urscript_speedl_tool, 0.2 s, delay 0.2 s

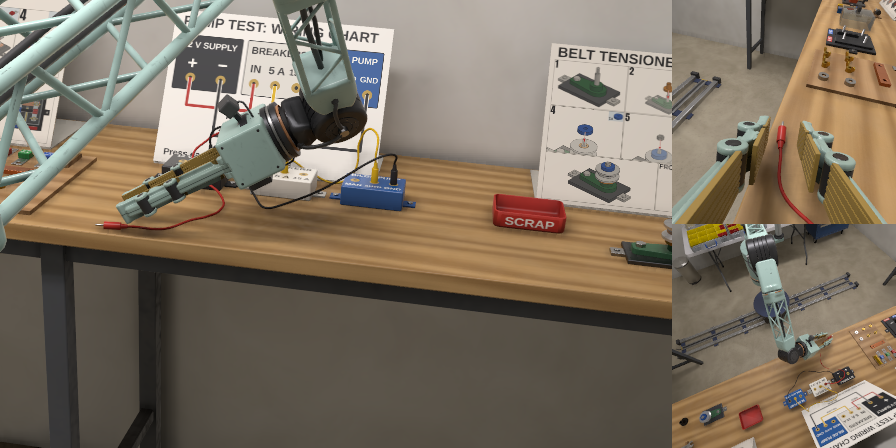R -270 539 1384, -86 51 -2, -2 0 100, 36. Camera 586, 3 37 93, 100 -7 0

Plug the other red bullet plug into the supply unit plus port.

speedl(in_tool([-0.023, 0.001, 0.068, 0.00, 0.00, 0.00]), a=5)
rq_move(203)
